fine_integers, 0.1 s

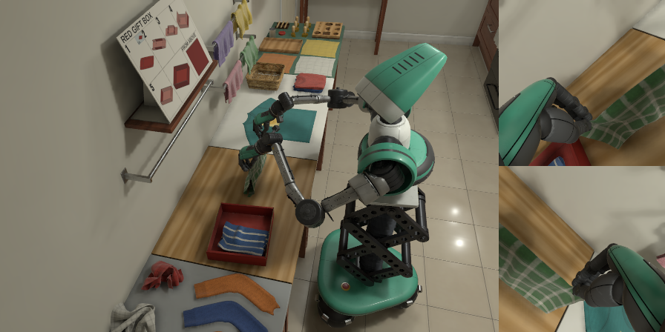R 576 -141 182, 6 -2 -100, 99 13 6, 0, tips 15 42 125, 21 52 126, 5 51 126, -13 47 121, -28 49 109. L 579 75 183, 6 0 -100, -99 13 -6, 0, tips 15 -40 125, 22 -51 126, 6 -50 126, -13 -47 122, -28 -49 109. Base. Camera 209 1222 1303, 22 -70 -68, -97 -26 -6
57647,-14078,18176,20286,23204,358,0,1500,4205,12476,2128,5220,12605,547,5069,12566,-1252,4709,12116,-2776,4924,10897,57947,7483,18283,-20396,23249,-655,0,1469,-4004,12465,2181,-5089,12585,592,-4957,12558,-1257,-4698,12162,-2776,-4852,10926,0,0,0

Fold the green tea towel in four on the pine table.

56243,-14017,15994,20009,22896,964,0,2114,8596,9647,1867,2610,11209,484,3818,11813,-1251,4785,12114,-2768,4920,10897,56464,7559,16061,-20089,22916,-1154,0,2143,-8403,9746,1811,-2560,11272,479,-3655,11781,-1255,-4642,12157,-2780,-4846,10926,2,2,1
